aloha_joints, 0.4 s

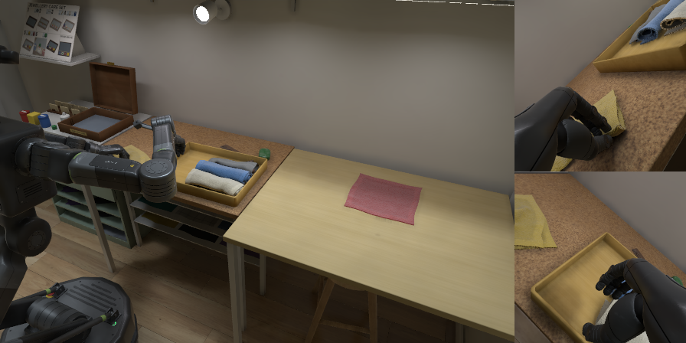R joints 71 80 -61 119 80 -58 27, 459 -303 891, -4 15 -99, 96 27 0, 50, tips 15 14 125, 21 79 125, 4 80 125, -12 80 122, -27 82 109. L joints 67 32 -89 115 7 -56 73, 482 -28 774, 30 -23 -93, -80 46 -37, 1, tips 16 -37 125, 22 -52 126, 4 -53 126, -12 -47 122, -28 -49 109. Torso joints 208. Base. Camera -507 -1132 1602, 77 35 -54, 41 -91 -1
[1.173, 0.551, -1.549, 2.012, 0.119, -0.984, 1.274, 0.01, 0.016, -0.037, 0.125, 0.022, -0.052, 0.126, 0.004, -0.053, 0.126, -0.012, -0.047, 0.122, -0.028, -0.049, 0.109, 1.244, 1.388, -1.065, 2.070, 1.397, -1.010, 0.473, 0.52, 0.015, 0.014, 0.125, 0.021, 0.079, 0.125, 0.004, 0.080, 0.125, -0.012, 0.080, 0.122, -0.027, 0.082, 0.109, 0.208, 0.000, 0.000, 0.000]

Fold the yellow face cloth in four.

[1.223, 0.664, -1.597, 2.051, 0.186, -0.793, 1.193, 0.00, 0.017, -0.059, 0.117, 0.020, -0.040, 0.122, 0.005, -0.046, 0.123, -0.012, -0.048, 0.122, -0.028, -0.049, 0.109, 1.245, 1.389, -1.064, 2.070, 1.398, -1.011, 0.473, 0.52, 0.015, 0.015, 0.125, 0.021, 0.079, 0.125, 0.004, 0.079, 0.125, -0.012, 0.080, 0.122, -0.027, 0.082, 0.109, 0.207, 0.000, 0.000, 0.000]
